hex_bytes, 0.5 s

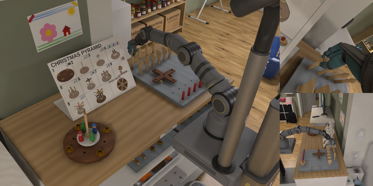R -33 842 1404, -5 100 7, -56 -9 82, 13, tips 13 25 105, 21 51 106, 5 51 106. Base. Camera 971, 1 63 78, 100 -1 0

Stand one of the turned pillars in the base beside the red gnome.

80681572E800800800FFF80C8777D27F97C67F18027C27EA800800800
